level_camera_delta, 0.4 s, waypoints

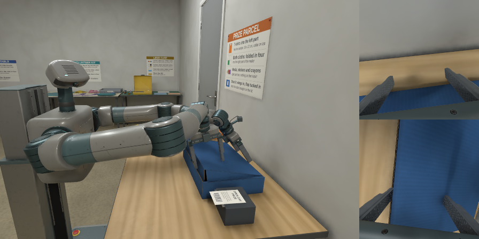R 144 433 849, 22 97 4, 96 -22 17, 121. L 355 463 1004, 57 82 10, 18 0 -98, 125. Base. Camera 1302, 0 26 97, 100 -1 0

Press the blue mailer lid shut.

R493503498499500506498 L500500500
